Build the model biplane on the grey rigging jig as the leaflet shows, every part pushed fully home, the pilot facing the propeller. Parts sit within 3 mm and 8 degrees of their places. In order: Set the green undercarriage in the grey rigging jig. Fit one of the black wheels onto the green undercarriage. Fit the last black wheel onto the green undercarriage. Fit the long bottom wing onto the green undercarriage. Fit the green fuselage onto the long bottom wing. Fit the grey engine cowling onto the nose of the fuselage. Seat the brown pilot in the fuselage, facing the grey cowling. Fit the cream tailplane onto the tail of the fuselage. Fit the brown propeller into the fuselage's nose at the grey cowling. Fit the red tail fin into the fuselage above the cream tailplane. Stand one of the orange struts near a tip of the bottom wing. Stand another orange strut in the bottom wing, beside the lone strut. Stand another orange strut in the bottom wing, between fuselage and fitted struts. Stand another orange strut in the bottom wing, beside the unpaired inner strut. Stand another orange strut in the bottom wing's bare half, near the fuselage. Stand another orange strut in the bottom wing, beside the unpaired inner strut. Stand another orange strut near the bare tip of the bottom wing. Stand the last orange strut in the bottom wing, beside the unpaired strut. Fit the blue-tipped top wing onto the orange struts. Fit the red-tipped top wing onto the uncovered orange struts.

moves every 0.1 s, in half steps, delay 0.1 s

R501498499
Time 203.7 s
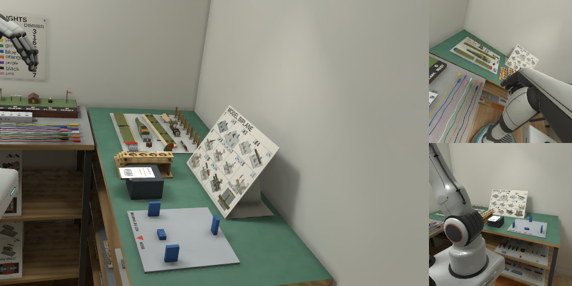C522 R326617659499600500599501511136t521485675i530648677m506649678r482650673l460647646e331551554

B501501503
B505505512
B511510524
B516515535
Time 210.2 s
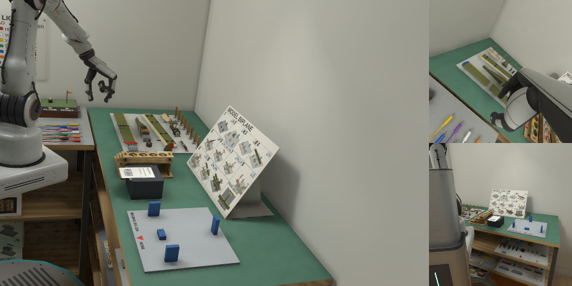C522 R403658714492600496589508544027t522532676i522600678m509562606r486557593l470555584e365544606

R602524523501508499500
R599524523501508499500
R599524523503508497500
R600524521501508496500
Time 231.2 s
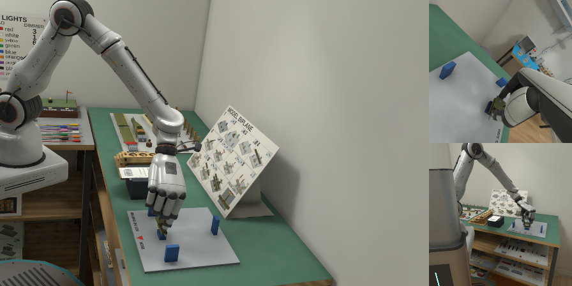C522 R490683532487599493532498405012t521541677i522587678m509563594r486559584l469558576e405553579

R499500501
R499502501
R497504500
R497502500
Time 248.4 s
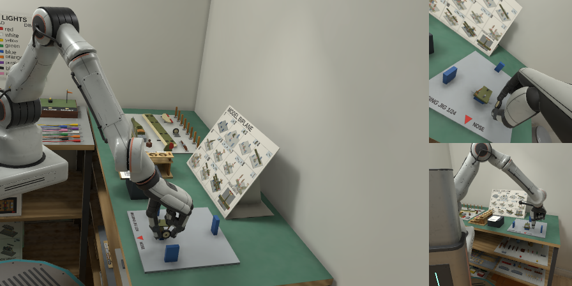C522 R494686519499600501594501533013t522543676i522589678m509564589r485561580l469560572e401558555

R499526501
Rt502516496i502487497
hold
hold
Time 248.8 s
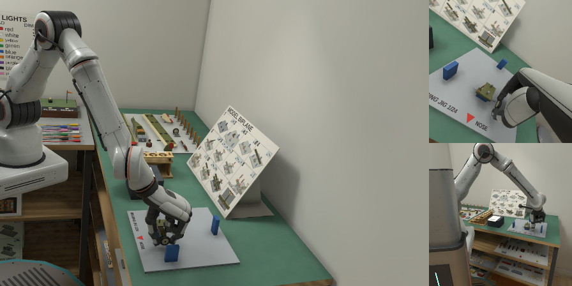C522 R494689519499600501594501533012t522544676i522590678m509564589r485561580l469560572e403559553

hold
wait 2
R500498506
hold
hold
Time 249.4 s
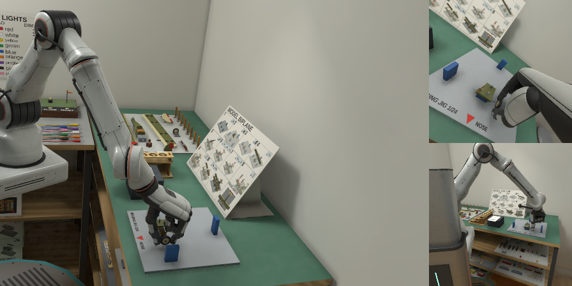C522 R494689520499600501594501533012t522544676i522590678m509564589r485561580l469560572e402559554

R499500501
hold
R499500501499500499500
R499502507
R497506511496500499500
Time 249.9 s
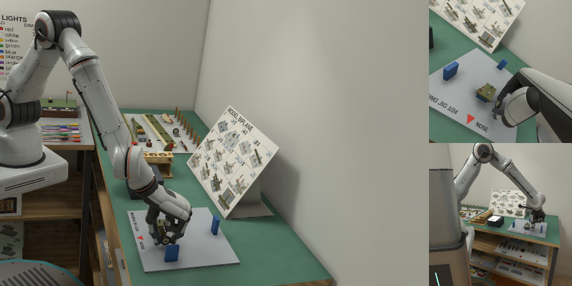C522 R494690520500600500594500533012t522544676i522590678m509564589r485561580l469560572e402559554

hold
R499500504
R497498503
R497500506
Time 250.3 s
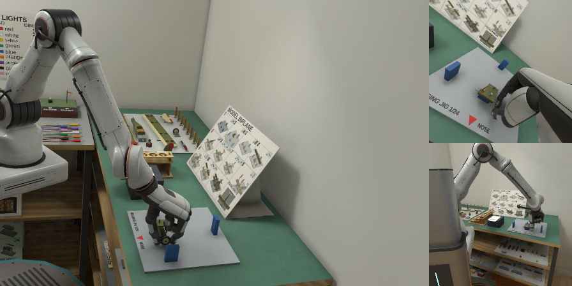C522 R494690521500600499594500533012t522544676i522590678m509564589r485561580l469560572e402559555

hold
R499498504t501514496i502485496
hold
hold
